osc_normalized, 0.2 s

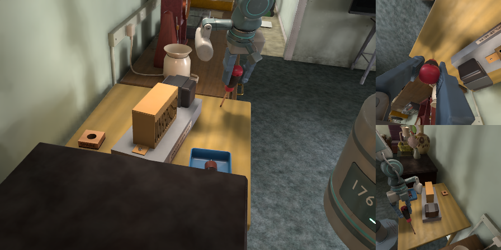R 231 -457 142, -7 -30 -95, 97 -23 0, 32. Base. Camera 672 227 519, -36 -75 -56, -92 39 7

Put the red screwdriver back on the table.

[0.028, 0.116, -0.098, 0.186, -0.041, 0.002, 0.40, 0.000, 0.000, 0.000]
